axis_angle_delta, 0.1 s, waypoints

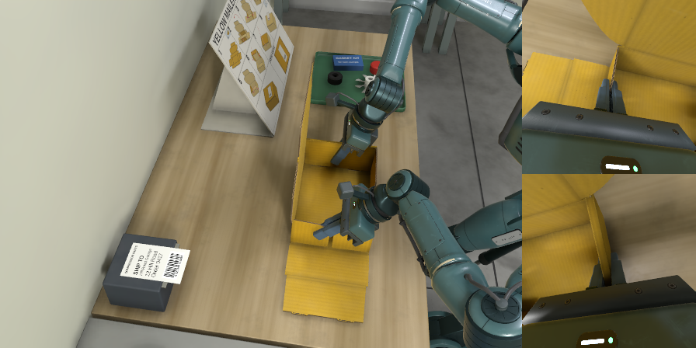R 483 -48 36, 38 0 -93, 1 -100 0, 9. L 499 192 50, 70 1 -72, 1 -100 -1, 2. Base. Camera 504 871 909, 12 -69 -72, -99 -17 0

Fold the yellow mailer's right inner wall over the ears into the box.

right position: 0.1 0.0 0.0; rotation: 0.67 -0.31 -0.68 0.5; gripper: 0.0
left position: 0.1 0.2 -1.0; rotation: 0.13 -0.99 0.05 2.2; gripper: 0.0
base: 0.0 0.0 0.0
